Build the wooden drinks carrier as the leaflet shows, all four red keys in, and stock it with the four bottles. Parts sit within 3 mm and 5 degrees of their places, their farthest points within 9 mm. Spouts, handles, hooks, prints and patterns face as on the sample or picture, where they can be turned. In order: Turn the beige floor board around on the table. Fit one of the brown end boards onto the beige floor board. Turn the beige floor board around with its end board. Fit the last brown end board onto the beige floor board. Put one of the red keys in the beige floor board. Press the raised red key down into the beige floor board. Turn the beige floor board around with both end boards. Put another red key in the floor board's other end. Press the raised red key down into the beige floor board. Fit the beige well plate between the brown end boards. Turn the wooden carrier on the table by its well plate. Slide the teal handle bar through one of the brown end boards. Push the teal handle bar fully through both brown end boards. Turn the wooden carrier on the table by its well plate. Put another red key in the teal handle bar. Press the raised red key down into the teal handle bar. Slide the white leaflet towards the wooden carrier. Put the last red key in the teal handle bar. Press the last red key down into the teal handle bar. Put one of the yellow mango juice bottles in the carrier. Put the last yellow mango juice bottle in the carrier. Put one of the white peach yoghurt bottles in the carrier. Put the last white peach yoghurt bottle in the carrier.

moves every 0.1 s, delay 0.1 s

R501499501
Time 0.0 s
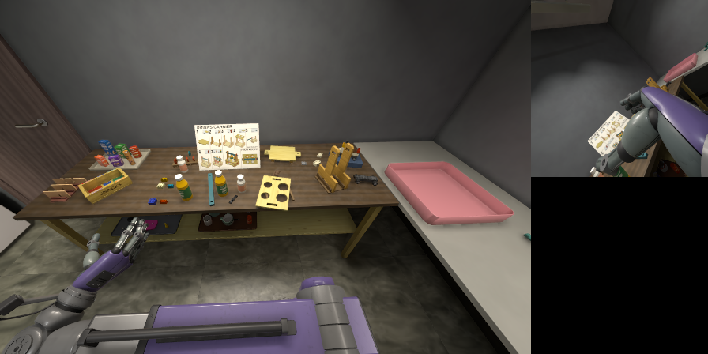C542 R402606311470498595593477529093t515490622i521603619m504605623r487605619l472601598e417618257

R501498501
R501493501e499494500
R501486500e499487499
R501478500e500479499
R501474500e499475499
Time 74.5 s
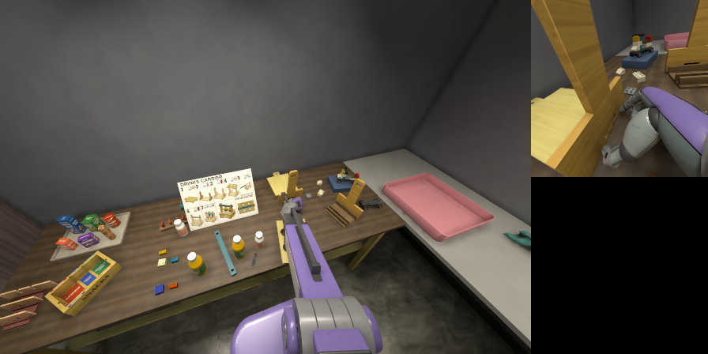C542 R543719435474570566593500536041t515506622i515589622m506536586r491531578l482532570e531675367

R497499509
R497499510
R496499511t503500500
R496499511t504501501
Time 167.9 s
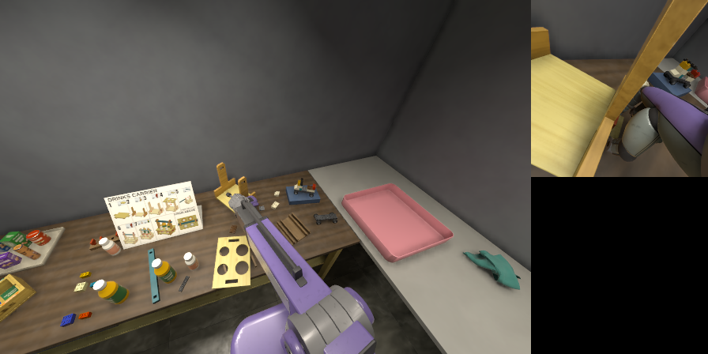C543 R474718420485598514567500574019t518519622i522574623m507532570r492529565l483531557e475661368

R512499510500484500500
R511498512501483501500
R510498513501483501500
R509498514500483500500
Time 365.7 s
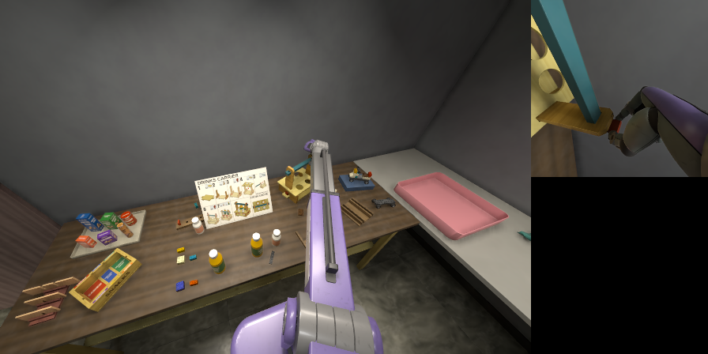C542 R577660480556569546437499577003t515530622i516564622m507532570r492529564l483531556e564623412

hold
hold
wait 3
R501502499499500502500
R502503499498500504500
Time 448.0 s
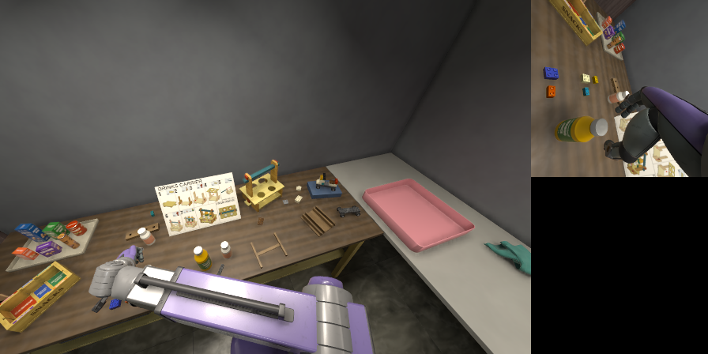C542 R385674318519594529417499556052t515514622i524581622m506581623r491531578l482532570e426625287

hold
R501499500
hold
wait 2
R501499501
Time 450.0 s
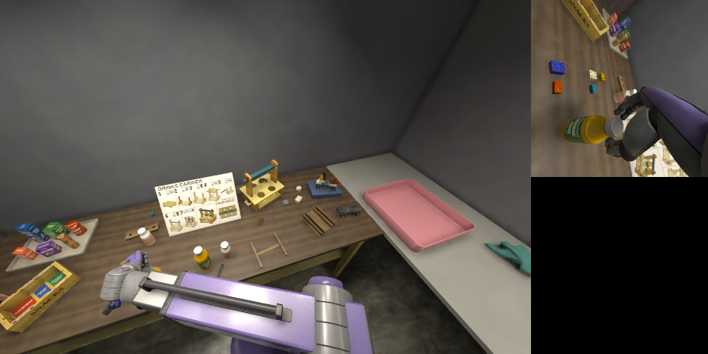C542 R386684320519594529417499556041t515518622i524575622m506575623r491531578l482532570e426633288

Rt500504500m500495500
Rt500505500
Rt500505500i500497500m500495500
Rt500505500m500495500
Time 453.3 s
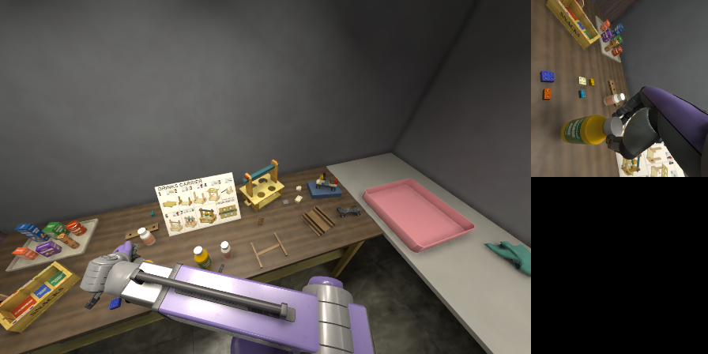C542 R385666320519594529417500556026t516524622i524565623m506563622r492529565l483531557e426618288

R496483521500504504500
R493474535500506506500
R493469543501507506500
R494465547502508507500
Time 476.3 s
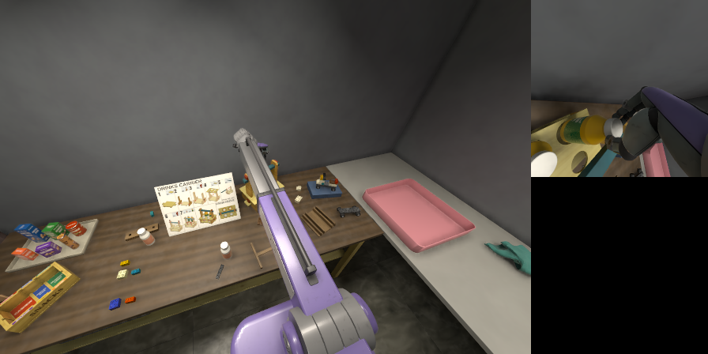C542 R494656460531594484545501589026t517522622i524563623m507562623r492528564l483531557e477609418

hold
hold
hold
hold
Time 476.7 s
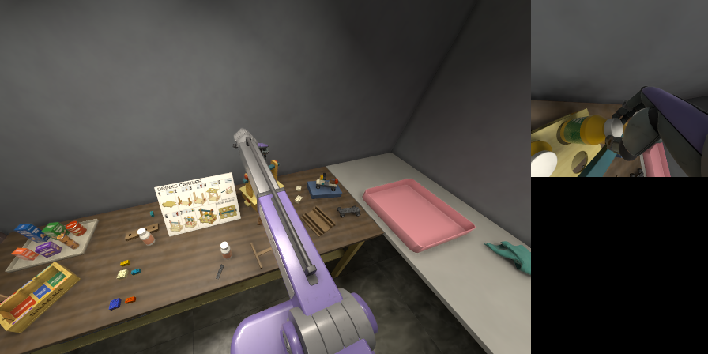C542 R499659465531594484545501589026t516522622i523563623m507562623r492528564l483531557e483612423

hold
hold
R500496499
hold
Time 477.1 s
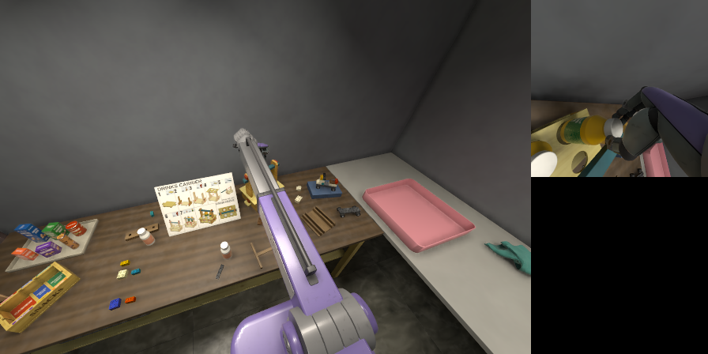C542 R499659465531594484545501589026t516522622i523563623m507562623r492528564l483531557e483612423

R501496498
hold
R501496499
hold
R500497499
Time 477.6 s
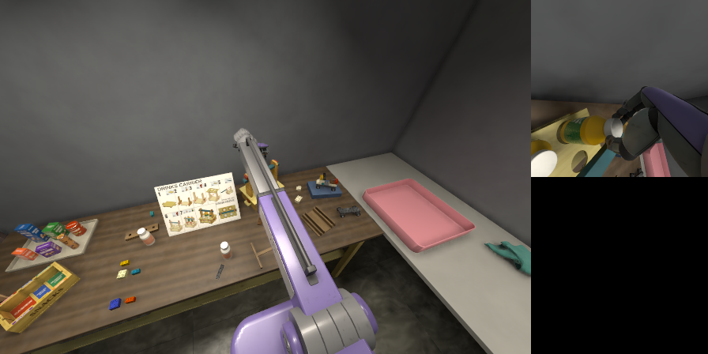C542 R499659465531594484545501589026t516522622i523563623m507562623r492528564l483531557e483611422

R501499499
R501501498
R501502498
R501503498t499527491m499485494
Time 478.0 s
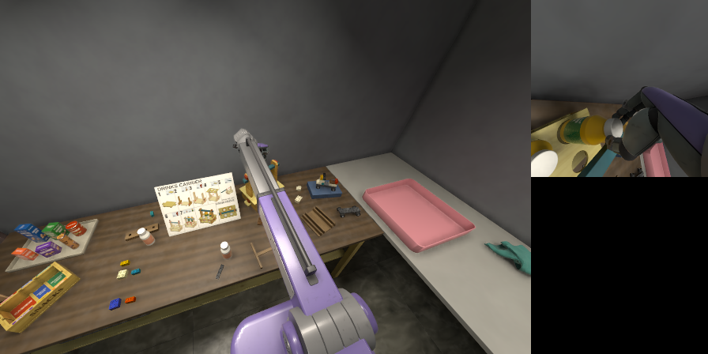C542 R499660465531594484545501589026t516522622i523563623m507562623r492528564l483531557e483612422

R501503499
R501503499
R500502499
R500500499
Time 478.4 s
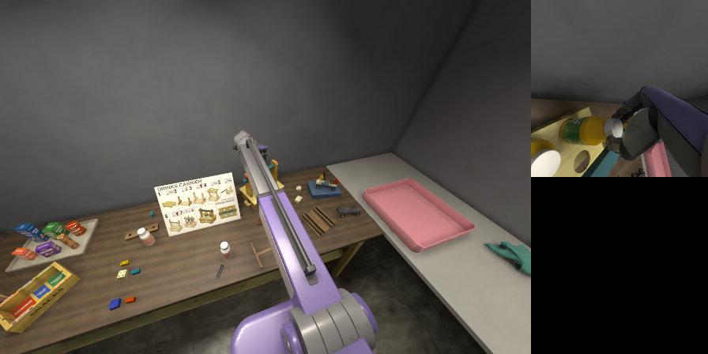C542 R500662464531594484545501589026t515522622i524563623m508562624r492528564l483531557e483614422

hold
R501497499
hold
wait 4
R501507499
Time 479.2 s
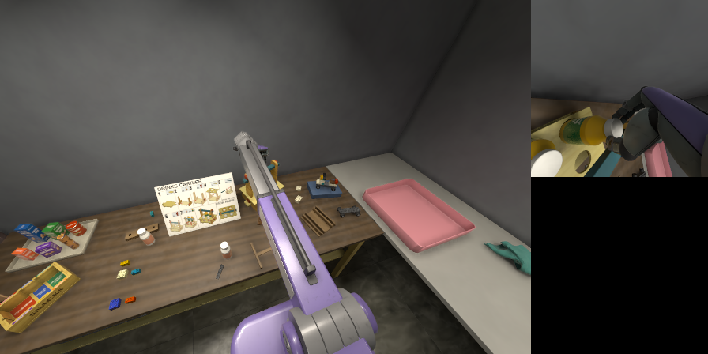C542 R499663464531594484545501589026t515522622i524563623m508562624r492528564l483531557e483615422

R501517499
R501524499t502527491m498484492
R500523500501501500500
R500518499
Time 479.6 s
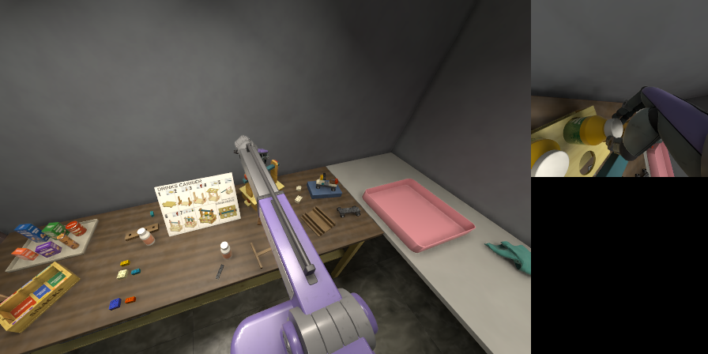C542 R500669464531594484545501589026t515522622i524563623m508562624r492528564l483531557e483621422

R500511499
R501506499
R501504500
R501502500
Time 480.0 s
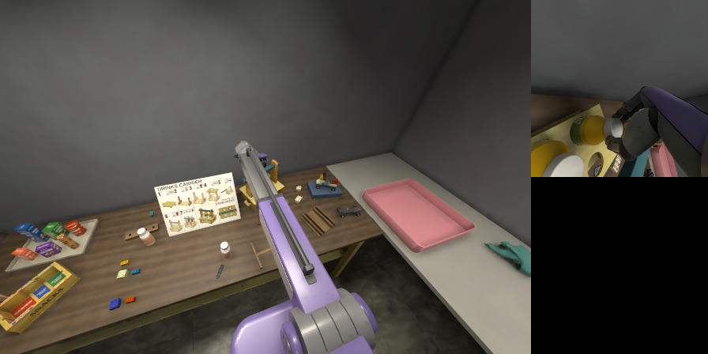C542 R494673459531594484546500589026t516521622i524563623m507562624r492528564l483531557e477624417

hold
hold
R501500499t500514497i499493499m499492497r500500499
Rt501500500i501500500m500500501r500500499l500500499
Rt500499500i500501500m500501500r499500500l499500500
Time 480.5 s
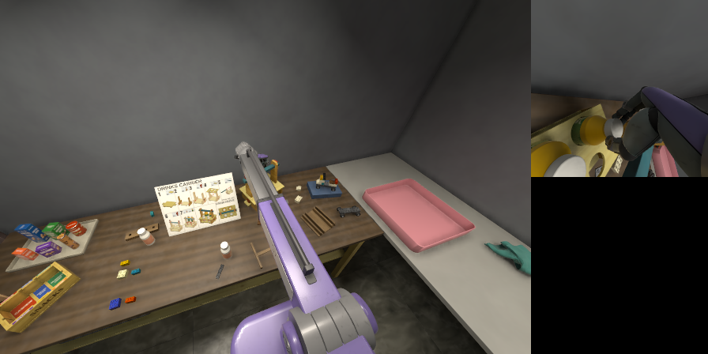C542 R500677464531594484546500589027t516521622i524563623m507562624r492528564l483531557e483628422

Rr499500500l500500501
Rt500500499i499501500m500501499r500500501l500500501
Rt500499500i500502500r501500500l501500500
Rt500496500i500509500m500505500l501500501
Rt500494500i500511499m500513499r500500504l500500506
Rt500493500i500512499m499517499r499502509l500500509
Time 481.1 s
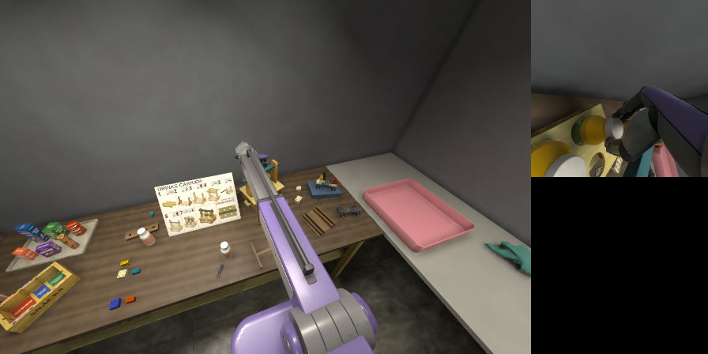C542 R500677465531594484546500589033t516518622i524567623m507565624r492528565l483531557e483628422

Rt499497500m499511499l500501510
Rt499500500i500504500r499501505l500501505
Rt499503500r500501503l500501504
Rr500501503
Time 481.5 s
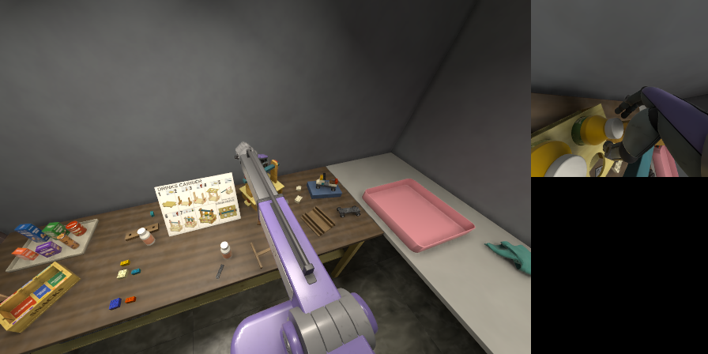C542 R500677464531594484546500589051t515513622i524579623m506580623r491530575l482532566e483628422

Rt500502500
R500493499r500501502l500501502
R500484499l500501502
R495479495500501500500
R486480487500503500500
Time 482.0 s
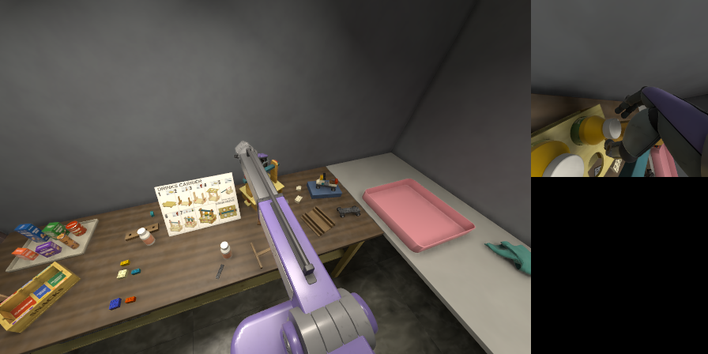C542 R499675464531594484546500589049t515515622i524579623m506580623r492532578l482533569e483626422

R474485479500506500500l500500501
R465492472500508500500
R465497472500508501500
R472499477500506501500
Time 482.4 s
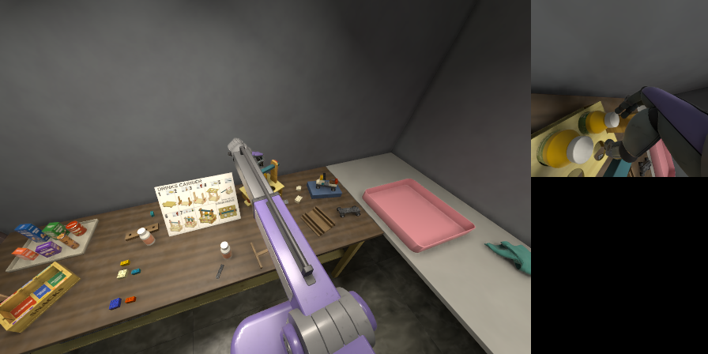C542 R490669458530594482552500585049t515515622i524579623m506580623r492532578l482533570e474621417

R483499486500504501500
R493499493
hold
hold
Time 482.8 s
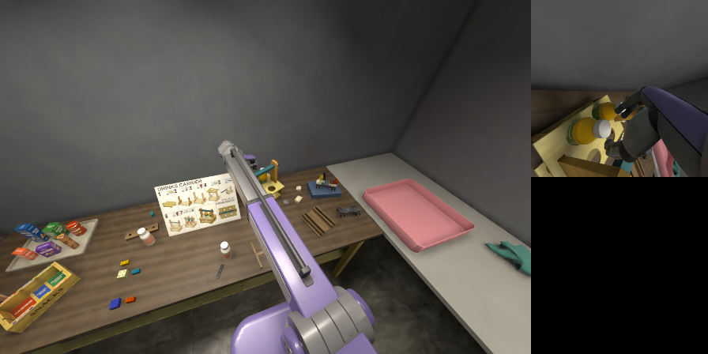C542 R482669451528594481557500582049t515515622i524579623m506580623r492532578l482533570e466621413

hold
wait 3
R502508500
R502517500t500501500i500498500m500499500
R502520500500501500500t500504500i500495500m500496500
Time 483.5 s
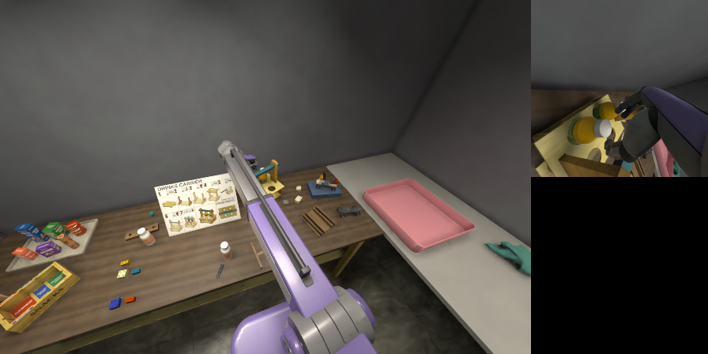C542 R482670451528594481557500582049t515515622i524579623m506580623r492532578l482533570e466621413

R501516499
R501509499m500496500
Rt500502500
R501499499
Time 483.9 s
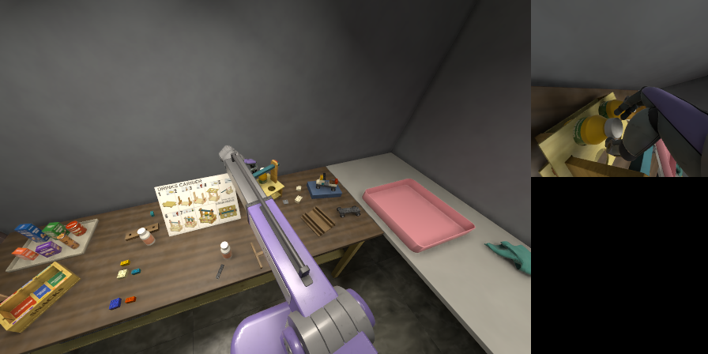C542 R482677451528594480558500581041t515519622i524575623m506576623r492532578l482533570e466627414

Rt500502499m500499500
Rt501510498i500495500m500495499r500499497l501499498
Rt500502500i500498500m500498500r500500499l500500501
Rt500499500i500497500m500496500
Ri500497501m500497501r500500501
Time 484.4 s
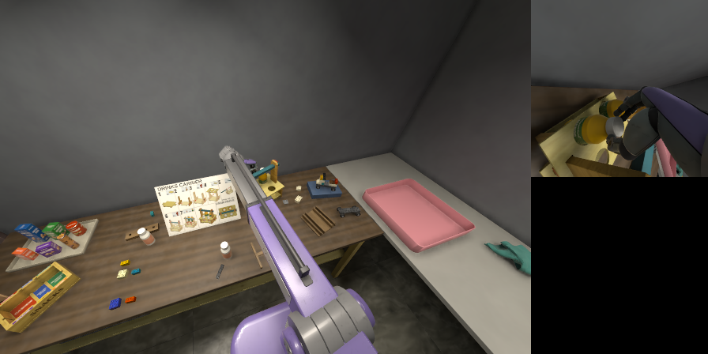C542 R482677451528594480558500581033t515524621i524572623m506572622r492531577l482532569e466627413

Ri500497500m500496500
Ri500495500m500496500
Ri500493499m500495500
hold
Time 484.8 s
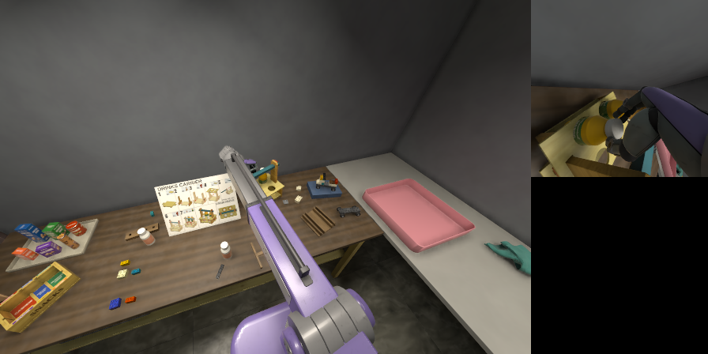C542 R482677451527594480558500581033t515520622i524568623m506568623r492532579l482532571e466627413

Ri500495499m500496500
Ri500501500m500495500
Ri500501500m500499500
Rt501512498i499496499m500496498r500499497l501500499
Rt502521495i498491498m499491496r500499496l501499496
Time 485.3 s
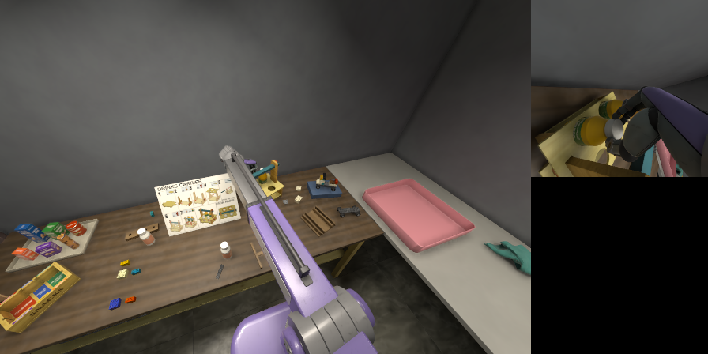C542 R482677451528594480558500581030t515519622i524565623m506563623r492532579l482532571e466627413

Rt501515497i499493499m500493497r500499496l502499496
Rt502516496i499493498m500492496r500499496l502499496
Rt502518495i499492498m500491496r500499496l502500496
Rt502520495i499490498m499489496r500499496l501499496
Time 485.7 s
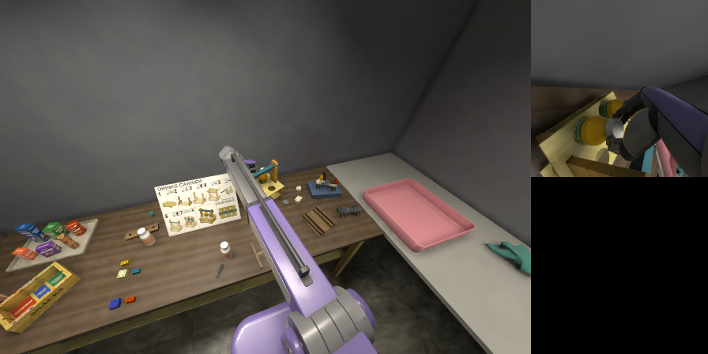C542 R482677451527594480558500581027t515522622i523564623m506563623r492530575l483531566e466627413

Rr500499496l501499496
Rt502521495r500499496l500499496
Rt502521494i498490497m500489495r500499496
R501498500t502522493r500499496l500500498
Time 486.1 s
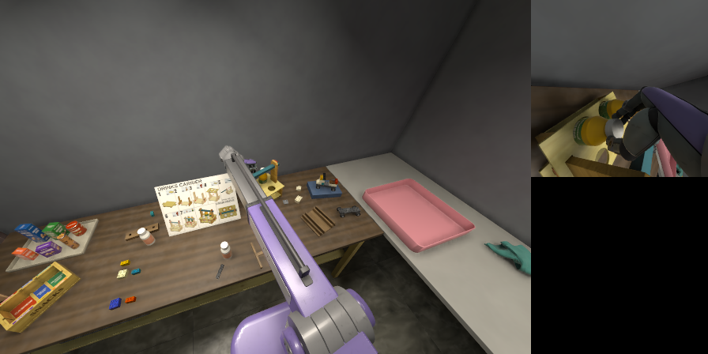C542 R482677451527594480558500581026t515522622i524563623m506563623r492529570l484530561e466627414

R501496500t503523493i498489497m500488495r500499496l501501498
R502496499r500500496
Rt503524492l500501498
R503496498t502526491i498487496m499486494r500500497
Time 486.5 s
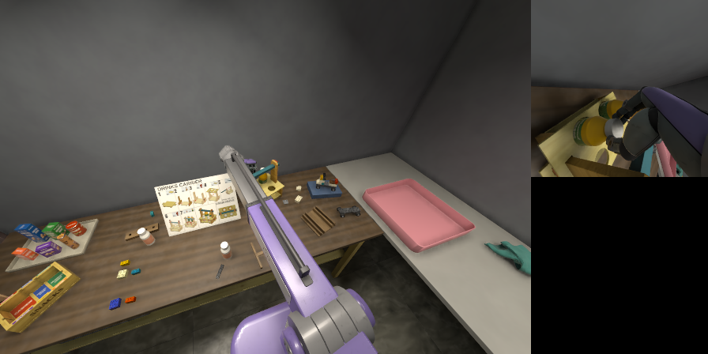C542 R482677451527594480558500581026t515522622i524563623m507563623r492528566l484531558e466627413

Rr500500497
R502497499
R501499499
R501500499
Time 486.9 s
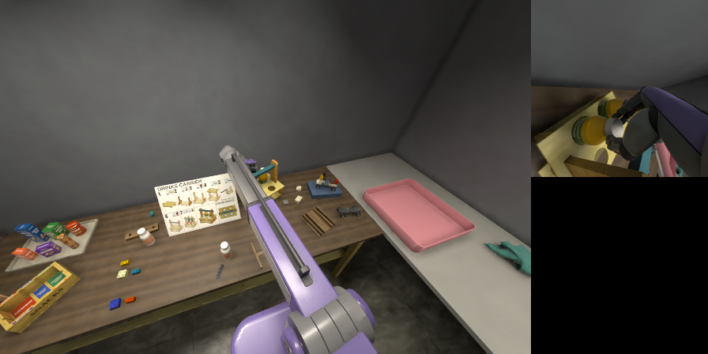C542 R483677451527594480558500581026t516522622i524563623m507563623r492528564l483531556e467627413

R501500499
hold
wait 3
R500501499
hold
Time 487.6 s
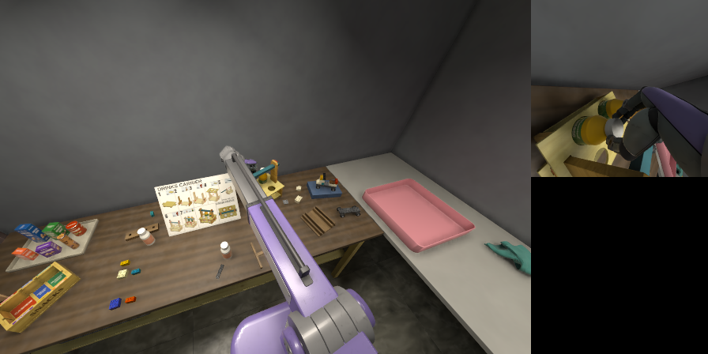C542 R483677451528594480558500581026t515523622i524564623m507563623r492528564l483531556e467627413

hold
hold
R501499499
hold
hold
hold
R501499499
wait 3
Rt501518495i499491498m499489496
Rt500505499i500497500m500497499r500500499
Rt500499500i500501500m500501500r500500501
Rr499500500
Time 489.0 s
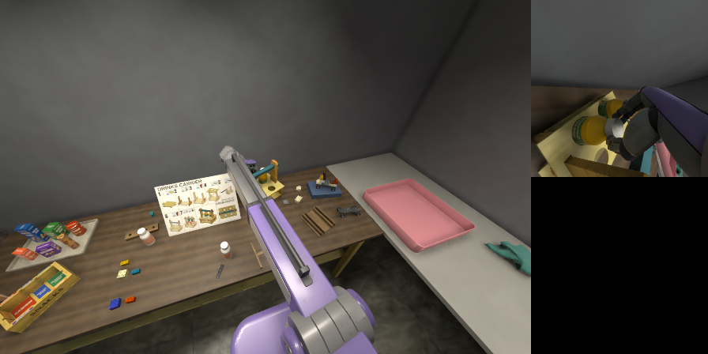C542 R483677451528594480558500581028t515522622i524564623m507564623r492528564l483531556e467627413

Rt500499500i499501500m500501500r500500499
Rr500500499
Rt500497499i500504499m500503499
Rt500495499i501512499m500510499r500500503l500500502
Rt500493500i500514499m500515499r499501506l500500508
Rt500495501i500510500m500511500l500499508
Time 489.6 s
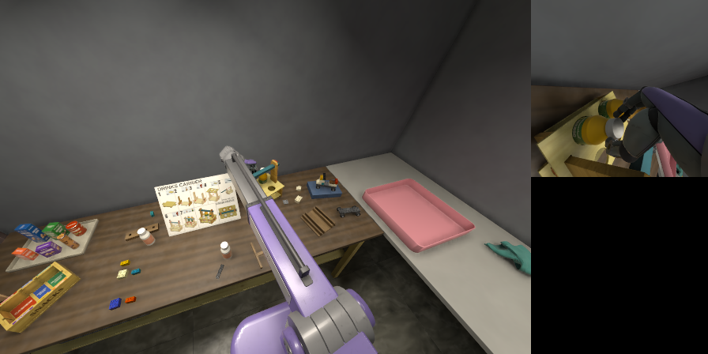C542 R483677451527594480558500581040t515517621i524573623m507572623r492528566l483531557e467627413

Rt500499501r499502509l500500506
Rt500501500m499500500
R501496500t500502500i500499500r500502505l500501502
R500487501r500501503l500502506
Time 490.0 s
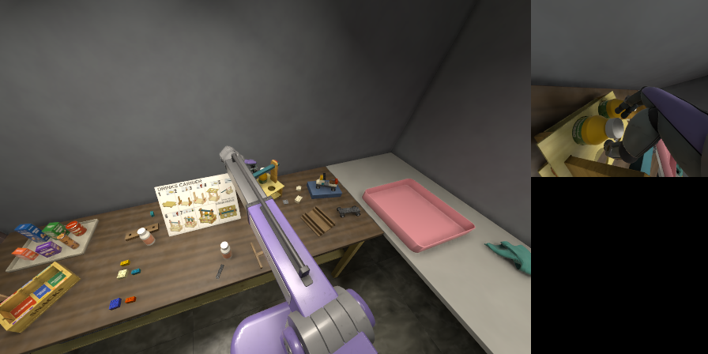C542 R483677451527594480558500581050t515515622i524580623m506579623r491530575l483531564e467627413

R499476501r500501502
R499463500
R500455500
R502458499
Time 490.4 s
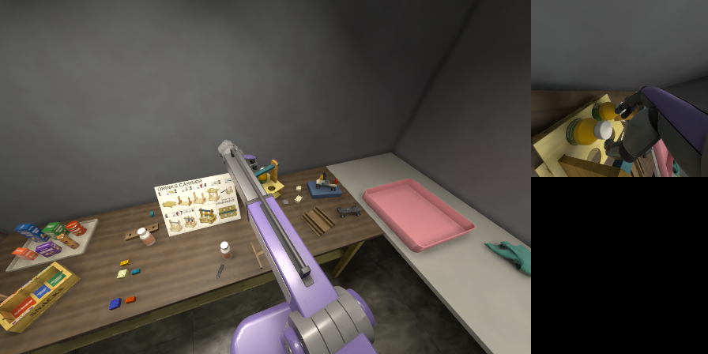C542 R482667451527594480558500581048t515516622i524579623m506579623r491532578l482532569e466620414

R502467499l500500501
R502482499
hold
hold
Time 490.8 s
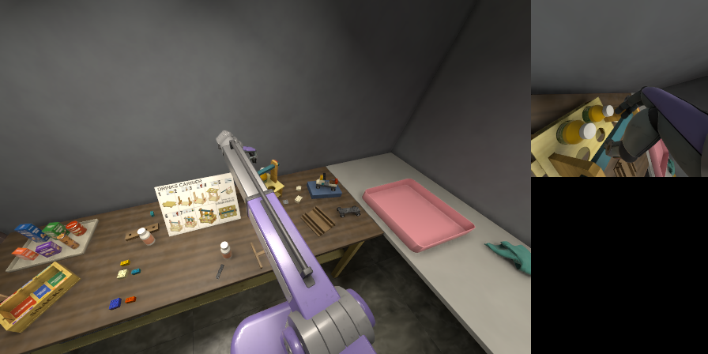C542 R482656452527594480558500581048t515516622i524579623m506579623r491532578l482532570e466609414

hold
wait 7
R493492494500495500500t500498500i500502500m500502500
R483485489501490499500
R473478484502485498500
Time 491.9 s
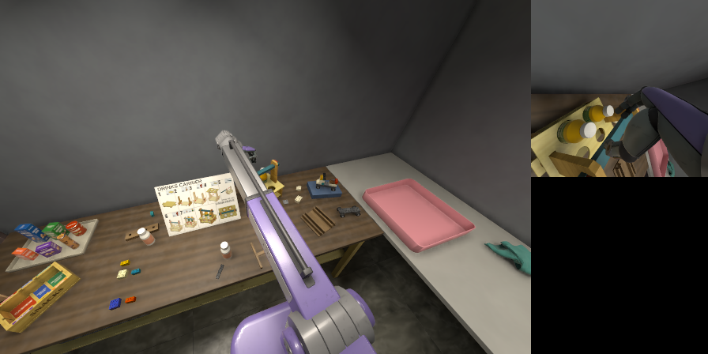C542 R480655450528594481555500584050t515515622i524580623m506580623r491532578l482532570e466609413

R468477481503482498500
R465478478503479498500
R464480477504479497500
R465483477504479497500
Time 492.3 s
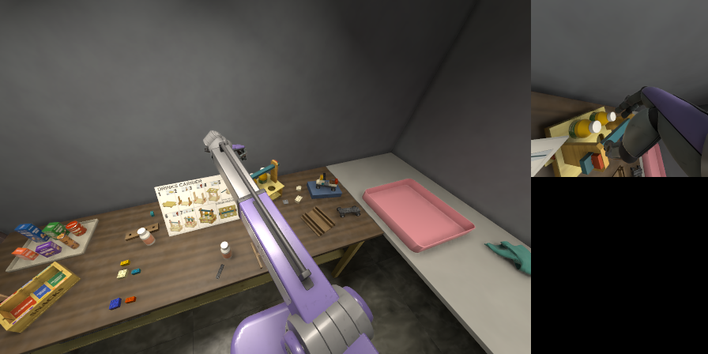C542 R468646444535593493532495595052t515514622i524581623m506581623r491532578l482532570e459603400

R466487477503479498500
R467490476503479498500
R468492475503479498500
R469495475503479498500
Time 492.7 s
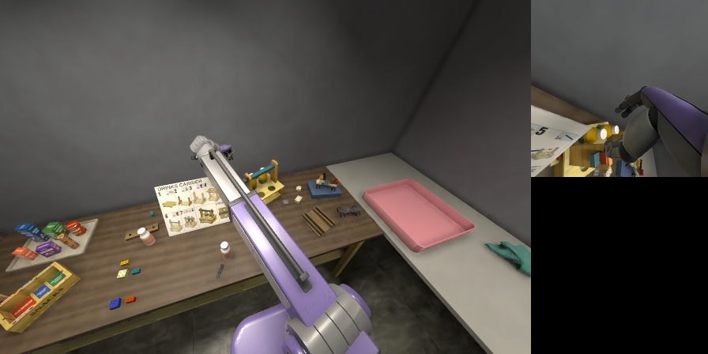C542 R454642435539592508504490599052t515514622i524581623m506581623r491532578l482532570e452600385

R469497475503479498500
R470500475503480498500
R470502474503479498500
R470505474503479498500
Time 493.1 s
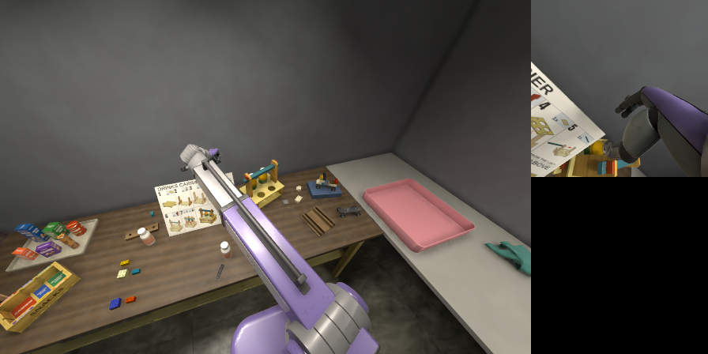C542 R441641426538590523475486596052t515514622i524581623m506581623r491532578l482532570e449601371

R472506474503479498500
R471509474503479498500
R472510474503479498500
R472512474503479498500
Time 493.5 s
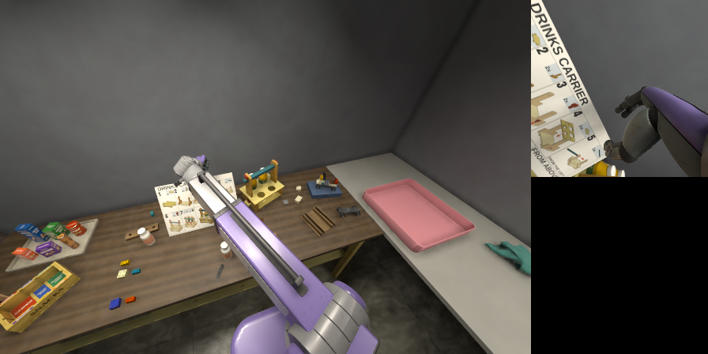C542 R428644417533587537448484584052t515514622i524581623m506581623r491532578l482532570e447605360

R472513473503479498500
R472515473502479498500
R473517474502479498500
R473518474503479498500
